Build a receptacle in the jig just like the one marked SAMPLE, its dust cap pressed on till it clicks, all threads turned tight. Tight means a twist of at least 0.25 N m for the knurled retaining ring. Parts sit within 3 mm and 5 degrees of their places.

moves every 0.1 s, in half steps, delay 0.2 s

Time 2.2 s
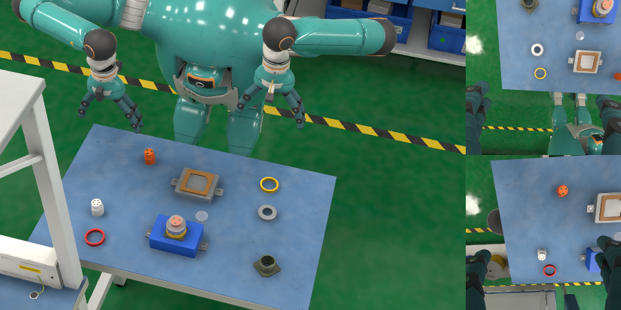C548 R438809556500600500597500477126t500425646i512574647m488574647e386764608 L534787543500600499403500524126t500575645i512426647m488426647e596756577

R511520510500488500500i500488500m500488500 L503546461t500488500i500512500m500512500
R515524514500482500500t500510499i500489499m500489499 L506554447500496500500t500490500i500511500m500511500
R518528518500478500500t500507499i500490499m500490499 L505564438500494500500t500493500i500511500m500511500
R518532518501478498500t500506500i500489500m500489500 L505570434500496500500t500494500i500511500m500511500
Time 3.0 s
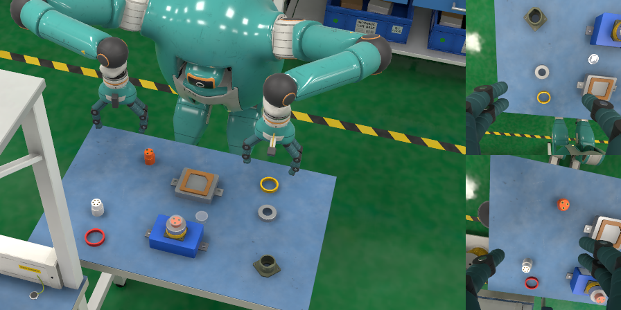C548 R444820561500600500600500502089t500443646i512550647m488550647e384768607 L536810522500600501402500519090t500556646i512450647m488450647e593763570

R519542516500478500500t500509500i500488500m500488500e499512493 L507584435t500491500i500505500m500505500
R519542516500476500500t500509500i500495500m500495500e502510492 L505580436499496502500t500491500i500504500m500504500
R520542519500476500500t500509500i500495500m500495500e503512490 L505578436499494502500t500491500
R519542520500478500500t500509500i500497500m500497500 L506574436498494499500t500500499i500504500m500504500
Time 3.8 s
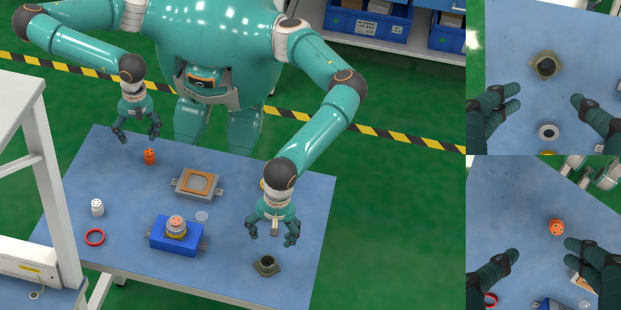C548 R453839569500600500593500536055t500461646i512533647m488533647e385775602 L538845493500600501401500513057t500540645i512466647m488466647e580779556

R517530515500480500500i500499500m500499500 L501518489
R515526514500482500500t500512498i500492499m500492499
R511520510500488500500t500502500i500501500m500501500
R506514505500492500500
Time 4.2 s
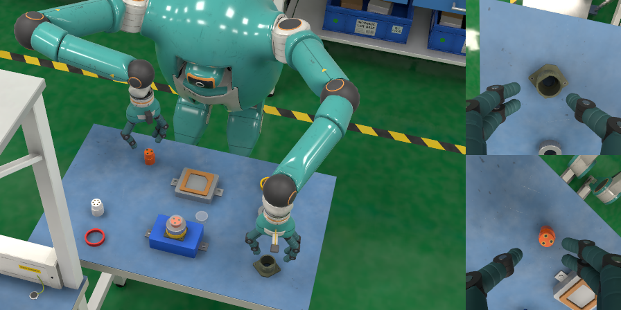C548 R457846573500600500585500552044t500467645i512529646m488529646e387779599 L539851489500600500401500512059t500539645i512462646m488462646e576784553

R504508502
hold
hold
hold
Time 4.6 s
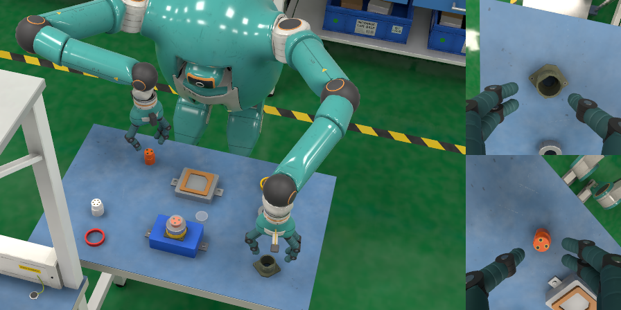C548 R458848574500600500583500555046t500468645i512531646m488531646e387780598 L539851489500600500401501512061t500539645i512461646m488461646e576784553

L494504499t500499500i500501500m500501500
L490510497501500503500t500497500i500503500m500503500
L488518497t500495500
L491524496t500497500i500503500m500503500
L495526497t500497500i500502500m500502500
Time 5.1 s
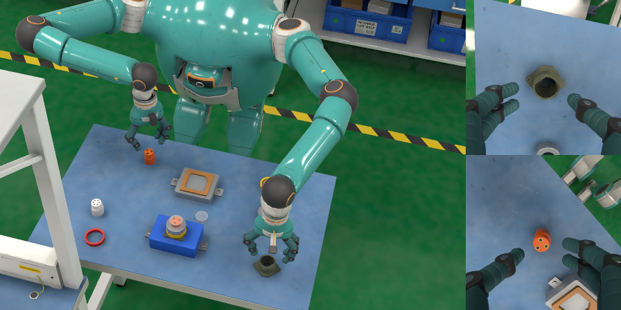C548 R458848574500600500583500555047t500468645i512531646m488531646e387780598 L537852489499600500401499512058t500538645i512463646m488463646e575784553

L496526498t500493499i500506500m500506500
L498524499t500499500i500501500m500501500
L500518500t500495500i500504500m500504500
L500510500t500498501i500503500m500503500
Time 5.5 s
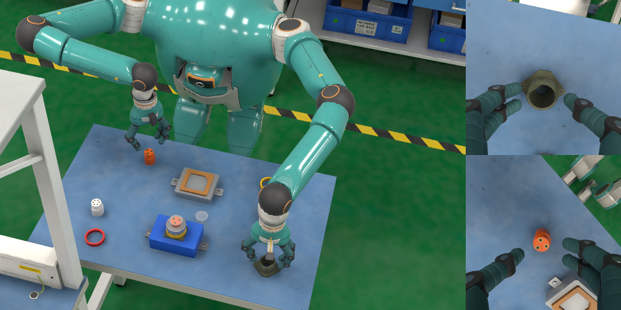C548 R458848574500600500583500555047t500468645i512531646m488531646e387780598 L536858488499600500401499512049t500532645i512467646m488467646e574787552

Lt500490500i500511500m500511500
L500502500t500496500i500504500m500504500
Lt500489497i500508498m500508498
Lt500499500i500501500m500501500
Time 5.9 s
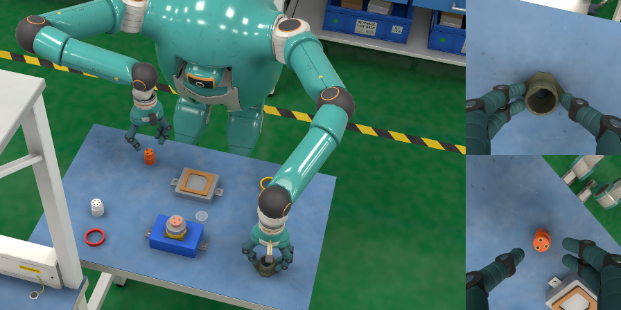C548 R458848574500600500583500555047t500468645i512531646m488531646e387780598 L536860488499600500401499512037t500527645i512473647m488473647e574789551

Lt500493498i500506499m500505499
Lt500488497i500510498m500510498
Lt500484495i500513497m500513497
L499498502500498500500
L493488510500490500500t500484495i500513497m500512497
L486476520500478500500e504474506
R499500502 L471474537500458500500e508464511
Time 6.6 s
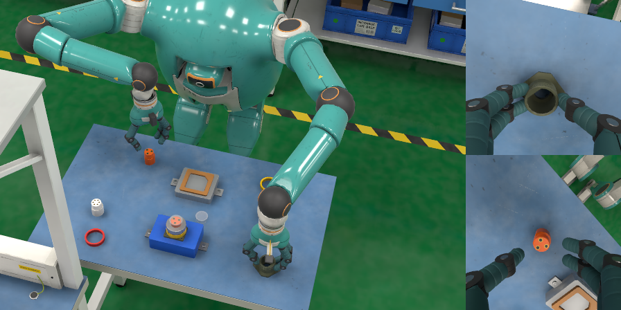C548 R458848574500600500583500555047t500468645i512531646m488531646e387780598 L536860488499600500401499511032t500524645i512475646m488475646e574789551

L458478555498440499500
L452482563501430498500
L451482565500426500500
L450486567500426500500
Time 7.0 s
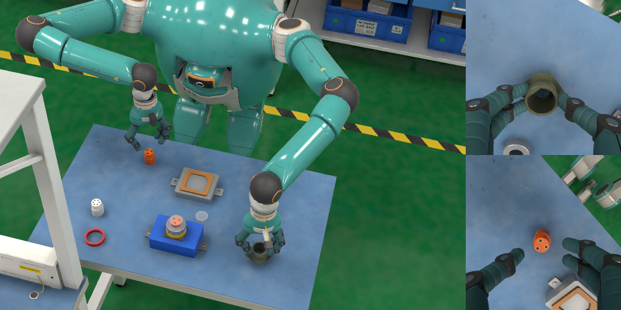C548 R458849574500600500583500555047t500468645i512531646m488531646e387780598 L530855496500600500402500481032t500524645i512475647m488475646e576782553

L450488567500426500500e491466509
L450490567500426500500e483464507
L448490566500426500500
L450492567502426501500
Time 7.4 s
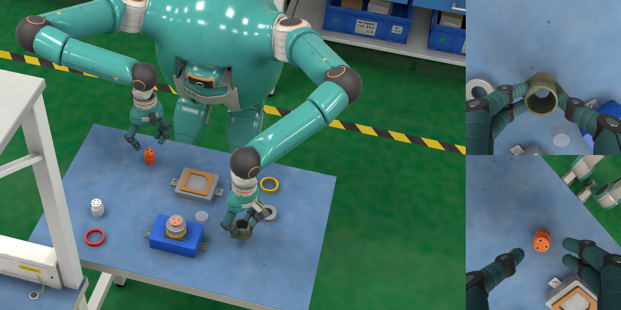C548 R458848574500600500583500555047t500468645i512531646m488531646e387780598 L517852513500600499432500427032t500524645i512475647m488475646e575773556

L450496567502426501500
L451494565500426500500
L450496567500424500500e465468508
L450498567500424500500e458466509
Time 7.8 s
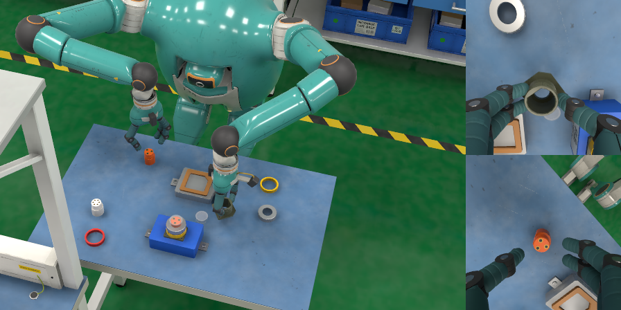C548 R458848574500600500583500555047t500468645i512531646m488531646e387780598 L508851526500600500475500403032t500524645i512475647m488475646e571768557

L451498565500428500500e454468509
L456498559502434501500e455472510
L462500551502442501500
L472500535500460500500
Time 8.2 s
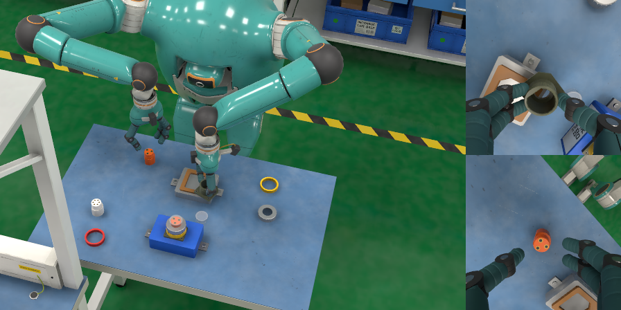C548 R458848574500600500583500555047t500468645i512531646m488531646e387780598 L497850541500600499530499405032t500524645i512475647m488475646e562761559

L483500521500476500500
L494500508
L499500502
hold
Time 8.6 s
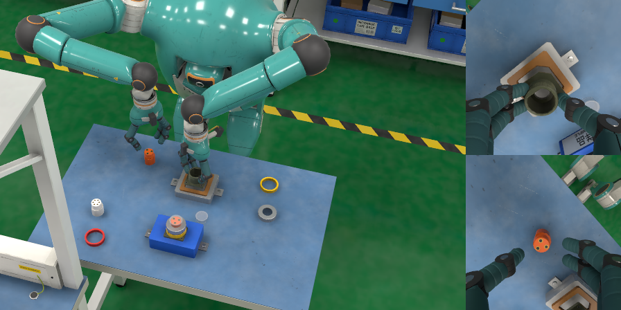C548 R458848574500600500583500555047t500468645i512531646m488531646e387780598 L490850549500600500559499419032t500524645i512475647m488475646e555757560

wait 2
L502504501
L504506502
L504506502502500501500
L504506502502502501500
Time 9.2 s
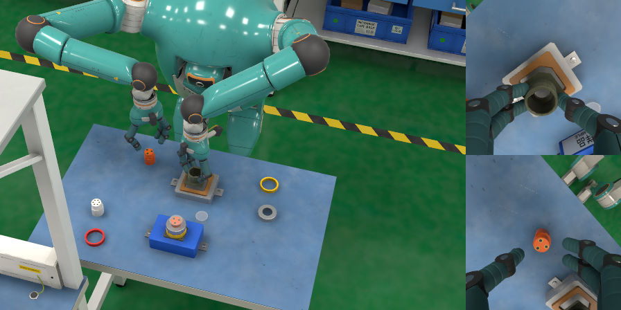C548 R458848574500600500583500555047t500468645i512531646m488531646e387780598 L490851550500600500560500420032t500524645i512475647m488475646e555757560

L502508501
L500508500
L500508500
L500508500
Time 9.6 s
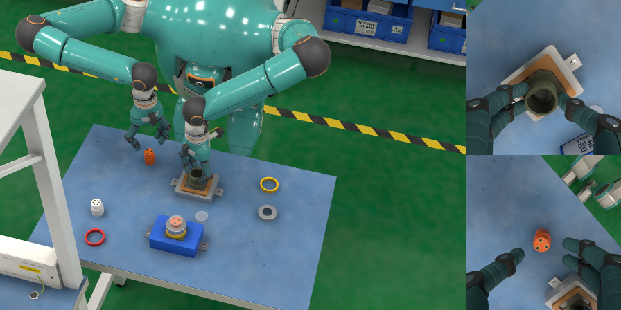C548 R458848574500600500583500555047t500468645i512531646m488531646e387780598 L491852550500600501559501419032t500524645i512475647m488475646e556758560

L502510501
L500510500
L500508500
L500508500
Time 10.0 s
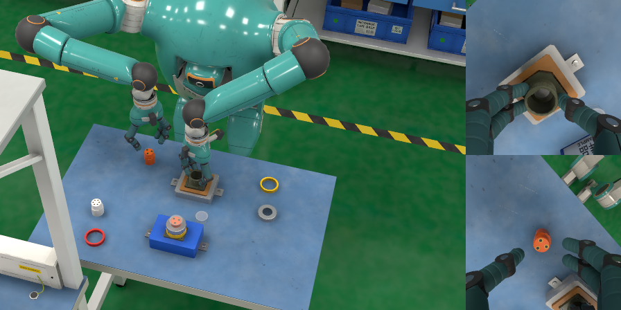C548 R458848574500600500583500555047t500468645i512531646m488531646e387780598 L491854550500600501559501419032t500524645i512475647m488475646e555759559

L500510500
L500500500
hold
hold
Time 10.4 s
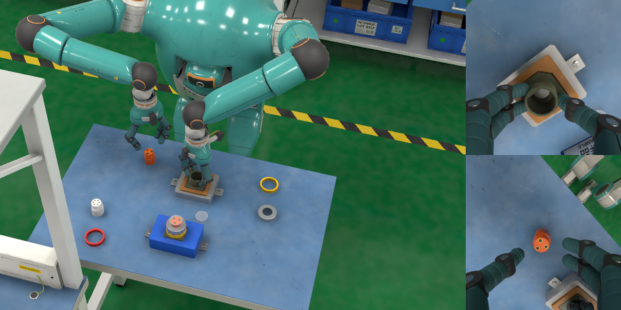C548 R458848574500600500583500555047t500468645i512531646m488531646e387780598 L491855550500600501559501419032t500524645i512475646m488475646e555759559

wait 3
Lt500486495i500513496
L500500500t500493498i500506499m500506499
Lt500501500i500499500m500499500
L500498500t500502500i500498500m500498500
L500496500t500502500i500497500m500497500
L500484500t500503500i500496500m500496500
L500474500t500508500i500493500m500493500
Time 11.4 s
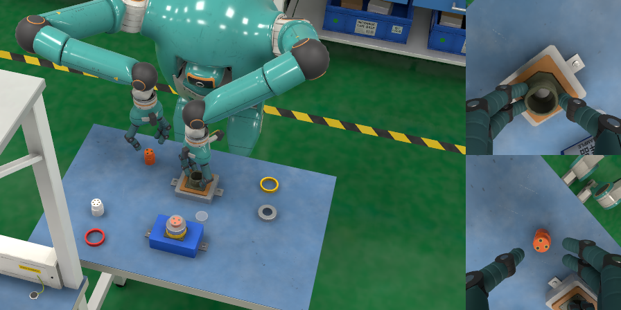C548 R458848574500600500583500555047t500468645i512531646m488531646e387780598 L491855550500600501559501419037t500526645i512473647m488473646e555759559

L500468500i500495500m500495500
L502468501
L513478502500502500500
L530488503t500504500i500496500m500496500
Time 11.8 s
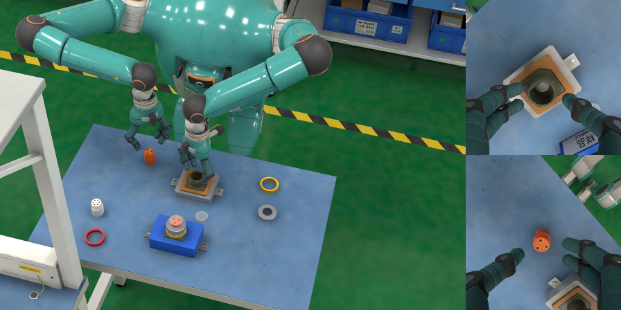C548 R458848574500600500583500555047t500468645i512531646m488531646e387780598 L491848550500600501559501419049t500533645i512467647m488468646e557757561

L560498505498502499500t500511500i500489500m500489500e565510503
L586506506i500490500e590518506
L598514508500502500500e601520516
L602518509e606532520
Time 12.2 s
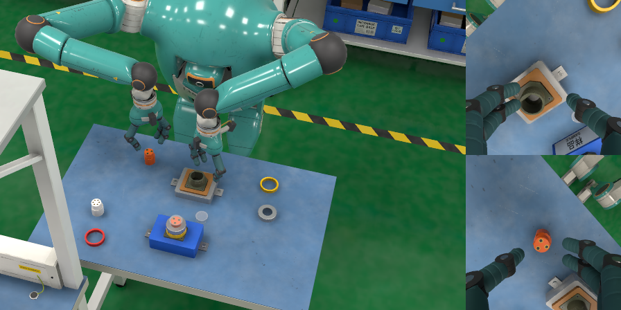C548 R458848574500600500583500555047t500468645i512531646m488531646e387780598 L503847551500600500558500418065t500542645i512459647m488460647e571758562

L602520509500502500500
L598522508500504500500
L591524509
L576520508
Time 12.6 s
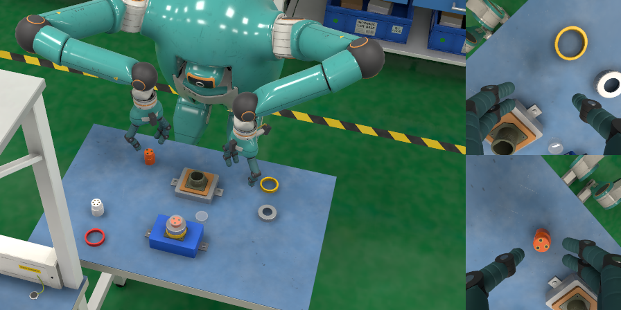C548 R458848574500600500583500555047t500468645i512531646m488531646e387780598 L526852553499600499556500417071t500545645i512457647m488457646e594765569

L554516504
L532514502501502498500
L514508502
L504502500
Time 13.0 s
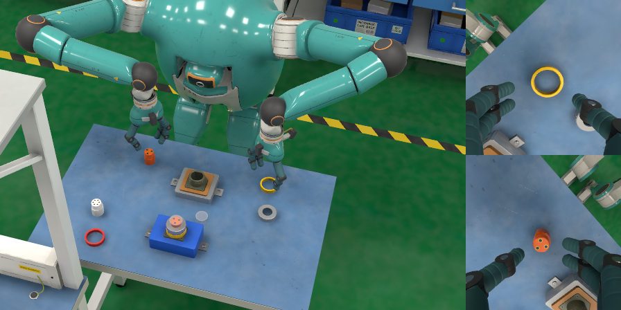C548 R458848574500600500583500555047t500468645i512531646m488531646e387780598 L538855554499600500556500417071t500545645i512457647m488457646e604769575

hold
hold
L500508500t500499500m500501500
L501518498t500496500i500503500m500503500
L504526497
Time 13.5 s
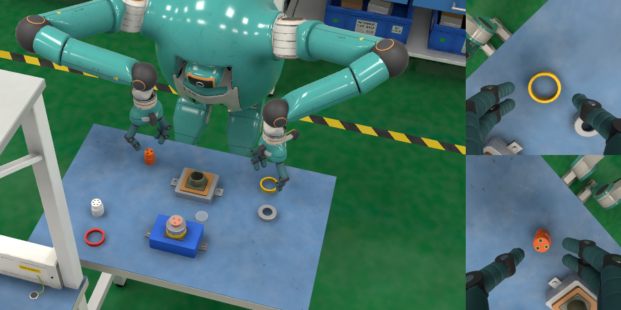C548 R458848574500600500583500555047t500468645i512531646m488531646e387780598 L539856554500600500555500416071t500545645i512457647m488457646e606770576

L503528499i500502500m500502500
L500522500t500494500i500505500m500505500
L500516500t500493500i500507500m500507500
L500510500t500489500i500512500m500512500
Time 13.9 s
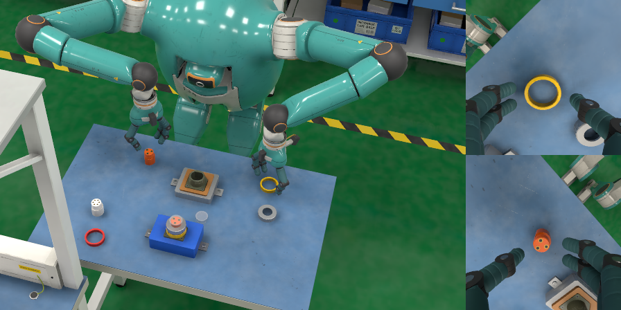C548 R458848574500600500583500555047t500468645i512531646m488531646e387780598 L540861553500600500555500417065t500541645i512459647m488459646e605772574

Lt500498500i500502500m500502500
L502502501t500494499i500504499m500504499
Lt500496500i500505500m500504500
Lt500496500i500504500m500503500
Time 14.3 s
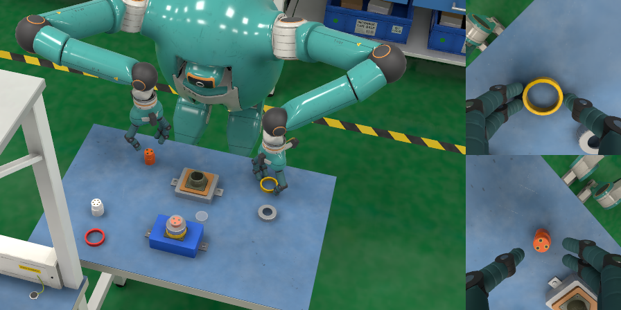C548 R458848574500600500583500555047t500468645i512531646m488531646e387780598 L540863553500600500555500416048t500533645i512468647m488468647e604773573

Lt500495499i500505499m500505499
Lt500492498i500506499m500506499
hold
L496498498t500491498i500507499m500507499
L485486499
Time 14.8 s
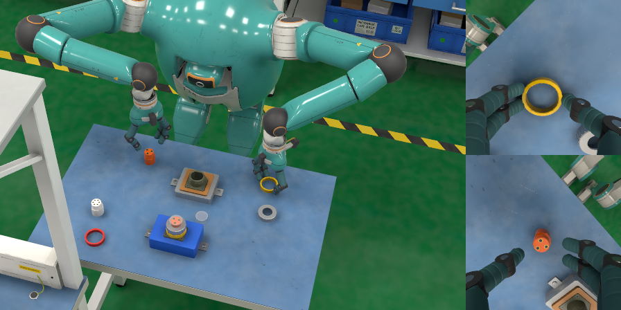C548 R458848574500600500583500555047t500468645i512531646m488531646e387780598 L540863553500600500555500416044t500530645i512469646m488469646e605773573

L468470498
L438462495
L413458491
L400458491e411468459
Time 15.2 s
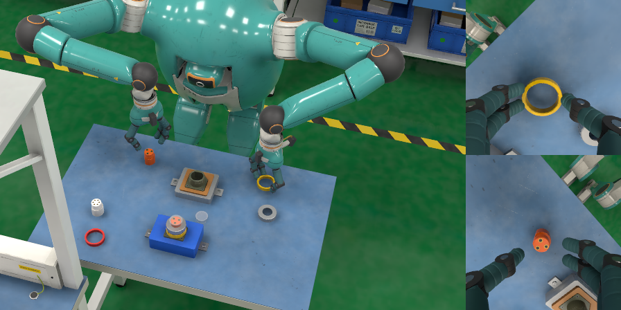C548 R458848574500600500583500555047t500468645i512531646m488531646e387780598 L536860553500600500555500417043t500530645i512470646m488470646e602771572

L397460492500498500500e403464466
L395466492
L397472492
L408484493
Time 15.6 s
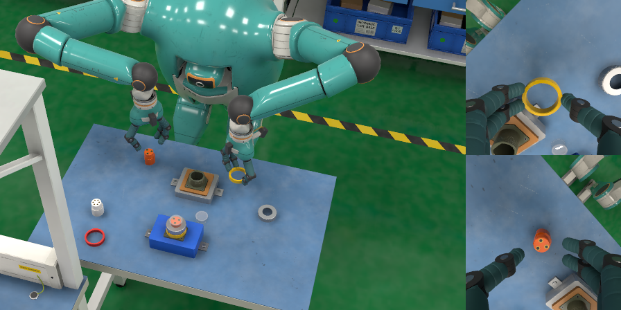C548 R458848574500600500583500555047t500468645i512531646m488531646e387780598 L516851552500600500555500417043t500530645i512470646m488470646e584764563

L423496494
L444502495
L468506498
L485504499
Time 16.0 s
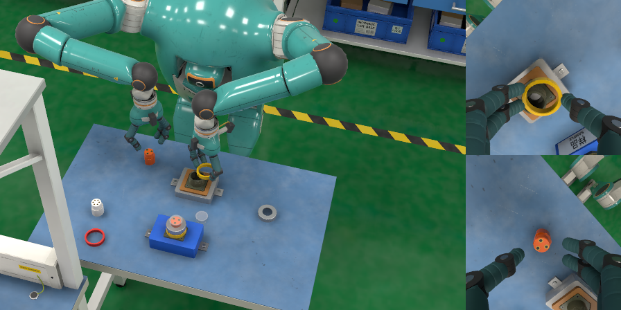C548 R458848574500600500583500555047t500468645i512531646m488531646e387780598 L495847550501600500556500417043t500530645i512470646m488470646e564762558

hold
hold
hold
hold
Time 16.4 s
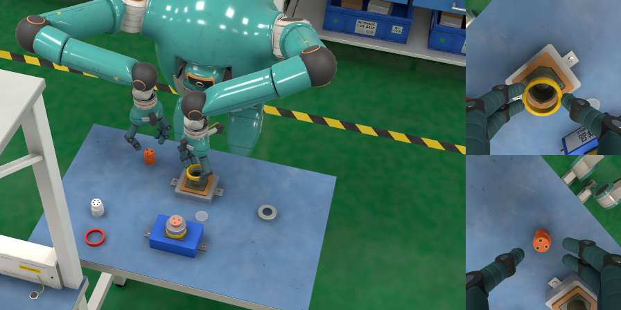C548 R458848574500600500583500555047t500468645i512531646m488531646e387780598 L490848550500600500556500417043t500530645i512470646m488470646e560763557

hold
L502504501
L502506501
L503506499
L503506499
L500508500
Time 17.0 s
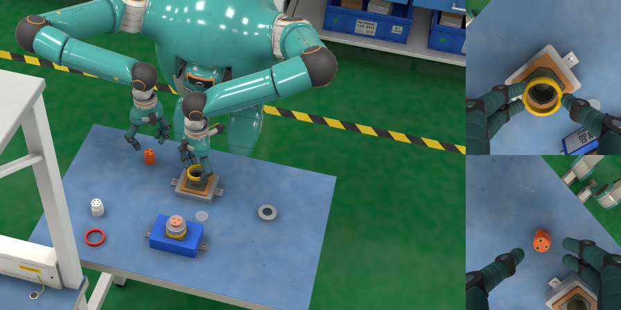C548 R458848574500600500583500555047t500468645i512531646m488531646e387780598 L491848550500600500556500417043t500530645i512470646m488470646e560763557

L500510500
L500510500
L500510500
L500510500
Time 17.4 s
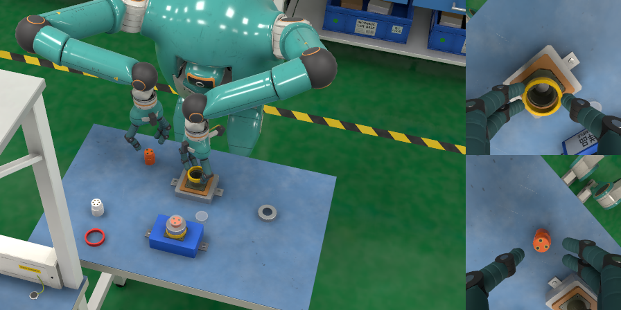C548 R458848574500600500583500555047t500468645i512531646m488531646e387780598 L491850550500600500556500417043t500530645i512470646m488470646e560764557

L500510500
L500510500
L500510500
L500510500
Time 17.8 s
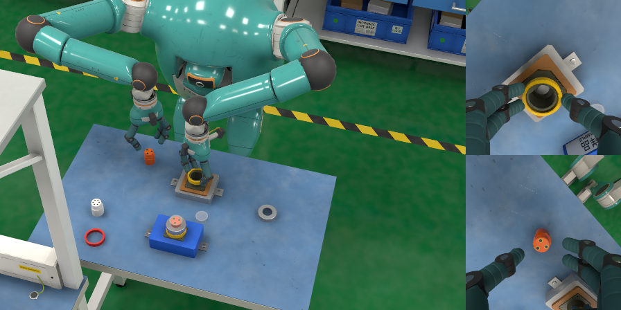C548 R458848574500600500583500555047t500468645i512531646m488531646e387780598 L491852550500600500556500417043t500530645i512470646m488470646e560765556

L500510500
L500510500
L500510500
L500510500
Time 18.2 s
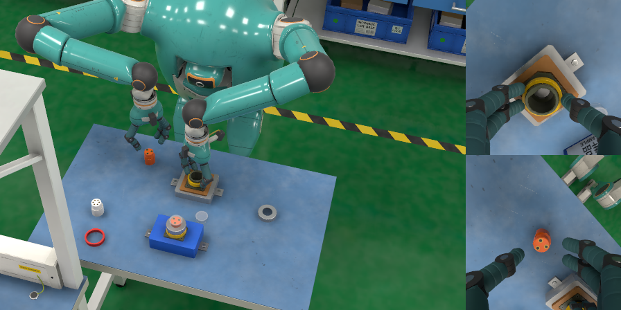C548 R458848574500600500583500555047t500468645i512531646m488531646e387780598 L491855550500600500556500417043t500530645i512470646m488470646e559766556

L500508500
L500508500e493498501
L502512501
L500500500
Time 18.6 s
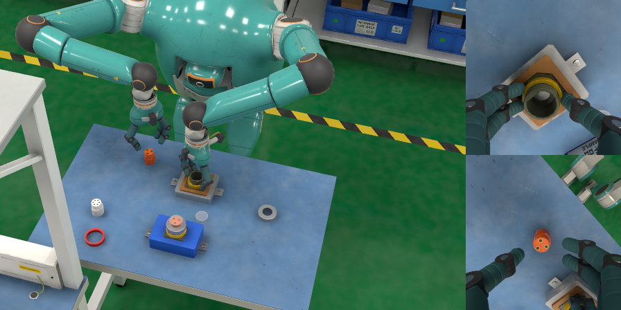C548 R458848574500600500583500555047t500468645i512531646m488531646e387780598 L491856550500600500556500417043t500530645i512470646m488470646e559767555

hold
hold
hold
hold
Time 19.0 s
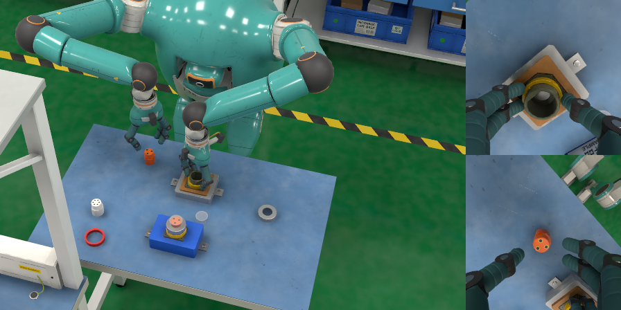C548 R458848574500600500583500555047t500468645i512531646m488531646e387780598 L491856550500600500556500417043t500530645i512470646m488470646e558766556

hold
R499510497t500501500i500499500m500499500 Lt500495499i500504499m500504499
R498520495t500506499i500496499m500496499 L502498501t500499500i500501500m500501500
R495528496t500505500i500495500m500495500 Lt500501500i500499500m500499500
R497532496t500504500 L500496500t500502500i500497500m500497500
